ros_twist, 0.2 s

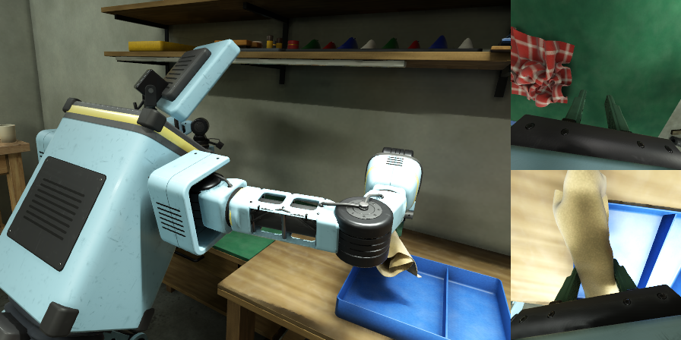R 420 -569 127, 0 0 -100, 40 -92 0, 53. L 562 196 110, 0 -9 -100, -100 -6 0, 34. Base. Camera -428 -712 513, 81 53 -27, 56 -83 5

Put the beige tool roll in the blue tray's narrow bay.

right_twist: {linear: {x: -0.059, y: -0.210, z: -0.009}, angular: {x: -0.03, y: 0.00, z: -0.55}}
right_gripper: {position: 0.043}
left_twist: {linear: {x: 0.000, y: 0.000, z: 0.000}, angular: {x: 0.00, y: 0.00, z: 0.00}}
left_gripper: {position: 0.034}
cmd_vel: {linear: {x: 0.000, y: 0.000}, angular: {z: 0.00}}
